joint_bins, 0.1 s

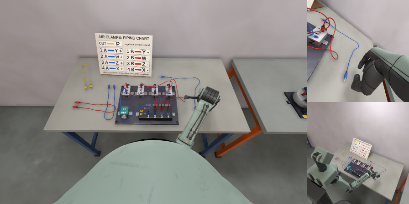R joints 33 16 106 3 -84 -14, 579 -292 90, -3 -9 -100, 94 -34 0, 12, tips 22 35 129, 23 78 131, 8 52 89, -13 48 80. Torso joints 703. Base. Head 0 56. Camera 101 0 811, 56 0 -83, 0 -100 0

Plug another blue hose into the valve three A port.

124 128 128 116 126 149 25 128 128 128 128 128 128 128 128 128 128 128 128 128 128 128 128 128 128
